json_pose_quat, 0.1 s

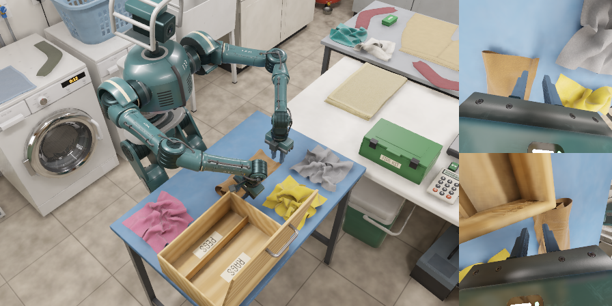R 499 -60 858, -39 1 -92, -92 3 39, 28. L 499 177 859, 0 -1 -100, 100 -1 1, 30. Base. Camera 1140 -798 2084, -48 51 -72, 75 66 -4
{"right": {"position": [0.499, -0.060, 0.858], "rotation": [0.138, 0.683, -0.703, -0.143], "gripper": 0.028}, "left": {"position": [0.499, 0.177, 0.859], "rotation": [0.005, 0.712, 0.703, -0.002], "gripper": 0.030}, "base": [0.000, 0.000, 0.000]}

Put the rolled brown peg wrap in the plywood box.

{"right": {"position": [0.499, -0.060, 0.863], "rotation": [0.134, 0.683, -0.705, -0.138]}, "left": {"position": [0.499, 0.177, 0.864], "rotation": [0.004, 0.711, 0.703, -0.002]}}
